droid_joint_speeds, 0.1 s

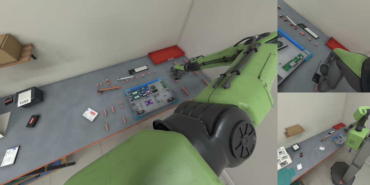R joints -55 98 80 8 101, 398 -571 62, -3 0 -100, 100 -5 -3, 29, tips 16 17 107, 16 77 107, 6 45 63, -10 42 56. Torso joints 730. Base. Camera 111 -36 670, 44 -27 -86, -53 -85 0

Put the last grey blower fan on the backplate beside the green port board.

[-0.02, 0.03, 0.00, -0.01, 0.03, 0.86, 0.000, 0.000, 0.000, 0.000, 0.000, 0.000, 0.000, 0.000, 0.000, 0.000, 0.000, 0.000, 0.000, 0.000, 0.000, 0.00]
